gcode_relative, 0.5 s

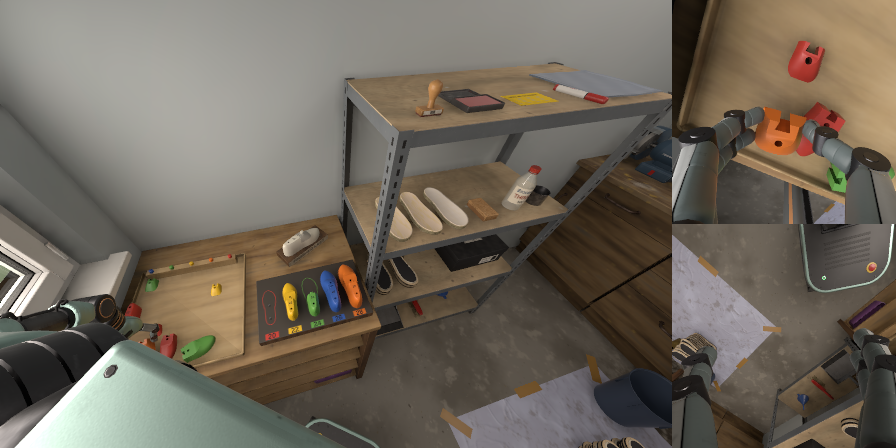R 180 -279 938, 1 -10 -99, 15 98 -10, 126, tips 0 -75 146, 12 74 147, -12 74 147. L 149 682 884, -2 2 -100, 87 -50 -2, 39, tips 0 26 146, 12 -26 148, -12 -36 146. Base. Camera 125 31 1680, 65 24 -72, 35 -94 0

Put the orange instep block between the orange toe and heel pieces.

T1 G91 G1 X0.6 Y-0.1 Z-0.1
T2 G91 G1 X83.1 Y-104.8 Z20.3 A-0.3 B0.1 C-35.7 S24.7
